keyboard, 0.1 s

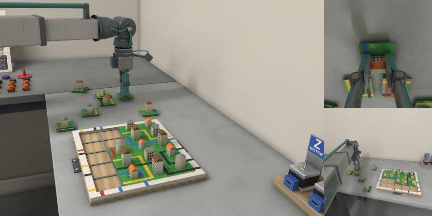R -130 372 1075, 0 100 0, 36 0 -93, 20. Base. Camera 404, 1 38 93, 100 -2 0

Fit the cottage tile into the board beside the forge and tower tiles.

> r17 s2 x20
